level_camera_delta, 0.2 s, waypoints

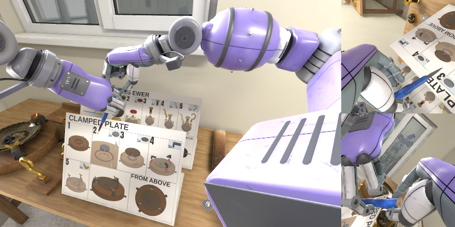R -146 182 376, -43 90 11, -90 -43 6, 8, tips 19 30 124, 20 60 126, 7 45 63, -10 43 55. L -162 205 338, 0 64 77, -93 -28 24, 32, tips 15 -24 124, 24 -70 126, 6 -71 126, -10 -40 66. Base. Head -45 35. Camera 568, 0 57 82, 100 0 0

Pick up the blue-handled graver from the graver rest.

R500499499500500500492t502523492i500477490m500500501r500498502 L500504506500500500501t500500500i500500500m500500500r500500501 B500500500 E500500
